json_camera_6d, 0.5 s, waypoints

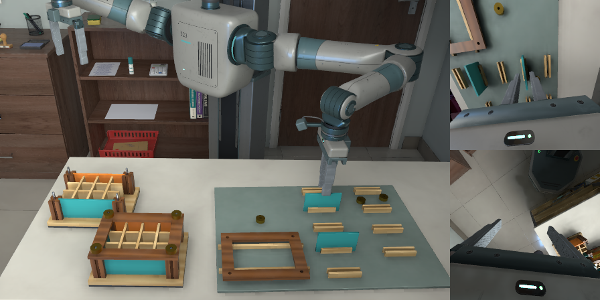R -515 -317 1437, -1 85 53, 77 34 -54, 128. L 278 104 1190, -1 85 53, -4 -53 85, 26. Base. Camera 801, 1 -85 -52
{"right": {"position": [-0.515, -0.317, 1.437], "rotation": [0.635, -0.401, 0.660, 0.773, 0.342, -0.535], "gripper": 0.128}, "left": {"position": [0.278, 0.104, 1.190], "rotation": [-0.999, 0.017, -0.038, -0.041, -0.527, 0.849], "gripper": 0.026}, "base": [0.000, 0.000, 0.000]}

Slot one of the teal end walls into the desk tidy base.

{"right": {"position": [-0.516, -0.318, 1.437], "rotation": [0.635, -0.401, 0.661, 0.773, 0.343, -0.534], "gripper": 0.128}, "left": {"position": [0.277, 0.148, 1.218], "rotation": [-0.999, 0.011, -0.030, -0.032, -0.525, 0.851], "gripper": 0.026}, "base": [0.000, 0.000, 0.000]}
